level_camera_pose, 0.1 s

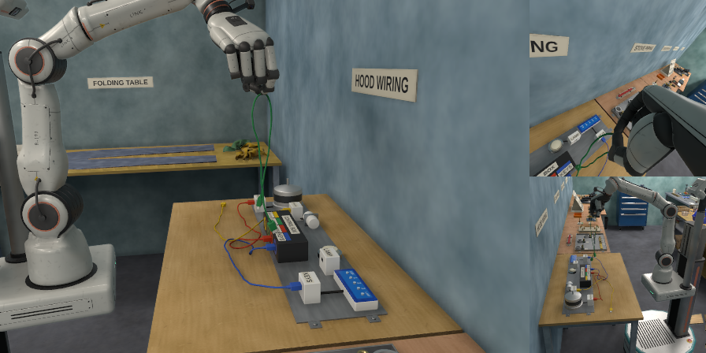R -9 69 1011, 16 98 7, 55 -3 -84, 0, tips 24 58 155, 26 74 157, 10 64 89, -14 61 80, -31 59 73. Base. Camera 483, 0 24 97, 100 2 0
R498517503516598507555497416000t500500500i500500500m500500500r500500500l500500500 B500500500

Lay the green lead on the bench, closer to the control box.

R495517490516599505548497412000t503519489i504482488r499501500l501500501
